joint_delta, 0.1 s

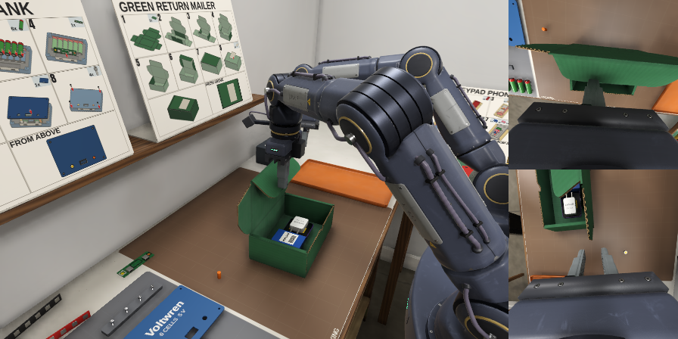R joints -3 42 -6 58 6 84 -96, 579 -189 178, -7 37 -93, 100 8 -5, 30. L joints -12 39 25 75 -32 83 45, 503 48 201, 0 0 -100, 8 -100 0, 0. Torso joints 450. Base. Camera 192 696 593, 46 -77 -45, -86 -52 0

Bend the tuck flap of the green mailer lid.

R500500500500500501500500 L505517494492494487492501 B500500500
